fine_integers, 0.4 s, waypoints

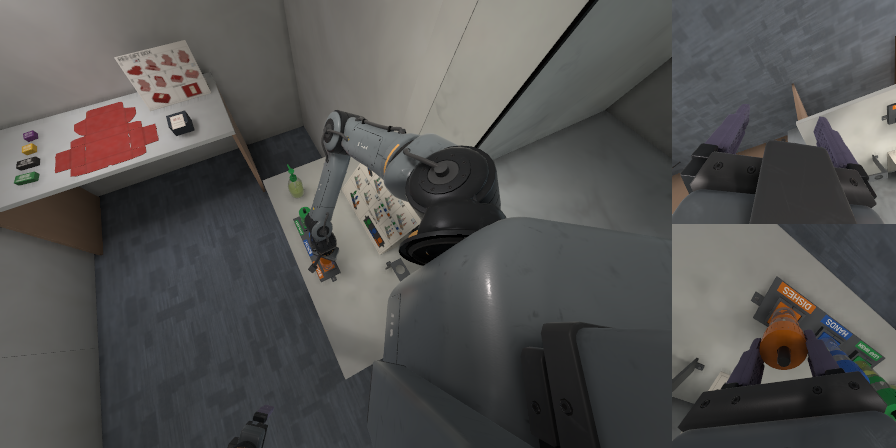R 255 -303 141, 0 0 -100, 99 -16 0, 56. L 315 235 314, 0 0 -100, 0 -100 0, 94. Base. Head -80 66. Camera 170 -58 1071, 7 -40 -91, -98 -18 0
25453,-30259,14053,-23960,-20304,-60,5610,31466,23490,31439,31416,1,1,9400,0,0,0,-13942,11529

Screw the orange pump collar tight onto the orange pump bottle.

25371,-30295,13730,-29242,-11581,16,4972,31460,23502,31443,31416,0,0,9400,-3,4,-1,-13924,11528
